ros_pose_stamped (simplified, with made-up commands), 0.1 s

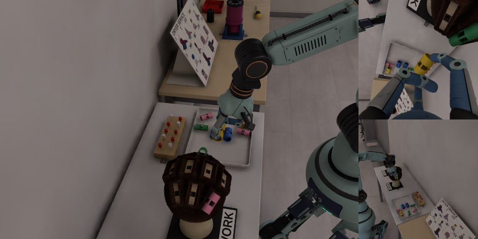R 337 -172 231, 12 -19 -97, 72 -66 22, 51, tips 0 29 102, 31 19 147, -31 17 146. Base. Camera 738 389 867, -31 -69 -65, -89 46 -5
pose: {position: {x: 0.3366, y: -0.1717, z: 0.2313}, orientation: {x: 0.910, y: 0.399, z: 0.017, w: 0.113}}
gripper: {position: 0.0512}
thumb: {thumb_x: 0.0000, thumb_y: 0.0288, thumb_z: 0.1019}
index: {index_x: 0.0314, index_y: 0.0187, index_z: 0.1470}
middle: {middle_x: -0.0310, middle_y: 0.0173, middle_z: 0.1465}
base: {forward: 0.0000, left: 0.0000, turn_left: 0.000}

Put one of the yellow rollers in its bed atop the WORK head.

pose: {position: {x: 0.3569, y: -0.1314, z: 0.2585}, orientation: {x: 0.907, y: 0.396, z: 0.030, w: 0.140}}
gripper: {position: 0.0359}
thumb: {thumb_x: 0.0000, thumb_y: 0.0287, thumb_z: 0.1019}
index: {index_x: 0.0269, index_y: 0.0175, index_z: 0.1461}
middle: {middle_x: -0.0265, middle_y: 0.0168, middle_z: 0.1455}
